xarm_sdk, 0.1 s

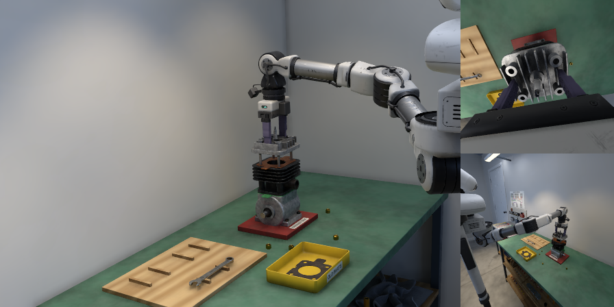R 808 -292 271, 0 0 -100, -1 -100 0, 79. Base. Camera -60 1241 680, 54 -80 -25, -84 -55 -6
arm.set_servo_cartesian([807.6, -292.0, 270.6, 179.9, -0.1, -0.5])
arm.set_gripper_position(610)
base.move(0.0, 0.0, 0.0)

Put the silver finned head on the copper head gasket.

arm.set_servo_cartesian([807.2, -291.0, 256.0, 179.9, -0.1, -0.5])
arm.set_gripper_position(502)
